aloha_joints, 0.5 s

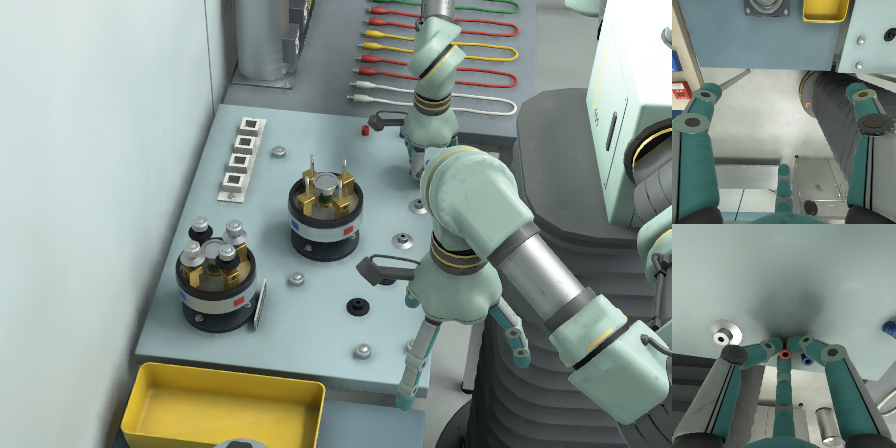R joints 82 53 -113 135 -140 87 -4, 324 -231 14, 0 0 -100, -41 -91 0, 9, tips 0 -10 146, 11 6 146, -12 7 146. L joints 126 78 -95 118 -128 148 -79, 329 412 329, 0 0 -100, 45 -89 0, 142, tips 0 82 147, 71 -41 147, -71 -41 147. Torso joints 385. Base. Camera 429 1178 1266, 2 -71 -70, -100 -5 2
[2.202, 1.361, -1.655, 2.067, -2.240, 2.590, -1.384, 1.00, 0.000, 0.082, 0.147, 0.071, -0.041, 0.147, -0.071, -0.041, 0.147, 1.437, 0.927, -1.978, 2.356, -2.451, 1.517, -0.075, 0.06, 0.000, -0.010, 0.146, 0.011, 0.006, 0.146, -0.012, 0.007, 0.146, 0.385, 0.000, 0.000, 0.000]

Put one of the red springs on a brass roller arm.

[2.202, 1.361, -1.655, 2.068, -2.240, 2.590, -1.385, 1.00, 0.000, 0.082, 0.147, 0.071, -0.041, 0.147, -0.071, -0.041, 0.147, 1.493, 0.918, -1.950, 2.368, -2.387, 1.552, -0.097, 0.00, 0.000, 0.000, 0.141, -0.003, -0.001, 0.139, 0.001, 0.000, 0.138, 0.385, 0.000, 0.000, 0.000]
